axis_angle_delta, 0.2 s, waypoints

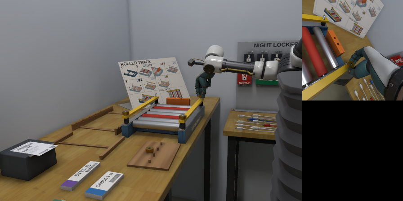R 450 -556 110, 0 0 -100, 55 -83 0, 19, tips 14 31 124, 23 66 125, 6 64 125, -10 43 56, -22 42 51. Base. Camera 209 702 380, 37 -90 -22, -93 -37 -4

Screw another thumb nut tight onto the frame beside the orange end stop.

position: -0.1 0.1 -0.1; rotation: 0.66 0.75 -0.10 0.3; gripper: 2.3; thumb: 0.0 -0.3 0.0; index: 0.0 0.2 0.0; middle: 0.0 0.2 0.0; ring: 0.0 0.0 0.0; little: 0.0 0.0 0.0
base: 0.0 0.0 0.0
